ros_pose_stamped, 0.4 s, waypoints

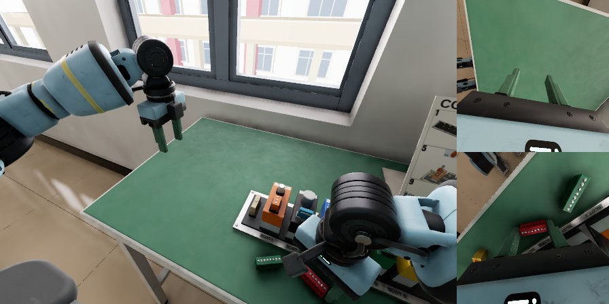R 426 -48 25, -1 1 -100, 47 88 0, 54. L 550 359 147, 1 0 -100, 100 -1 1, 53. Base. Camera 219 37 438, 73 34 -60, 42 -91 0
right_pose: {position: {x: 0.4261, y: -0.0484, z: 0.0247}, orientation: {x: -0.245, y: -0.970, z: -0.002, w: 0.007}}
right_gripper: {position: 0.0542}
left_pose: {position: {x: 0.5499, y: 0.3589, z: 0.1472}, orientation: {x: 0.710, y: 0.704, z: 0.002, w: 0.002}}
left_gripper: {position: 0.0529}
base: {forward: 0.0000, left: 0.0000, turn_left: 0.000}

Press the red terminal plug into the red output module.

right_pose: {position: {x: 0.4261, y: -0.0485, z: 0.0277}, orientation: {x: -0.245, y: -0.970, z: -0.002, w: 0.007}}
right_gripper: {position: 0.0411}
left_pose: {position: {x: 0.5498, y: 0.3587, z: 0.1474}, orientation: {x: 0.710, y: 0.704, z: 0.002, w: 0.002}}
